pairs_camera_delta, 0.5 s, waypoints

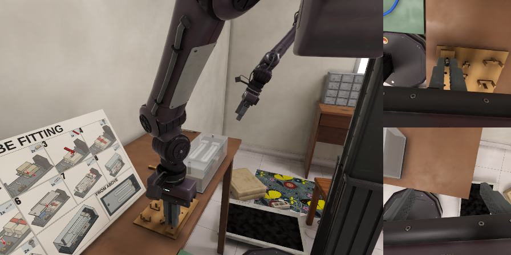R 227 -64 1046, -43 82 37, 15 -34 93, 104. L -50 234 548, -2 94 35, -92 -16 37, 8. Base. Camera 454, 2 -94 -35

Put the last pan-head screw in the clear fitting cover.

R: position x=+0 y=+0 z=+0 rotation rx=+0.0 ry=+0.0 rz=+0.1 | L: position x=+10 y=-64 z=+31 rotation rx=+0.0 ry=+0.0 rz=-0.1 grip=-8 | base forward=+0 left=+0 turn_left=+0.0
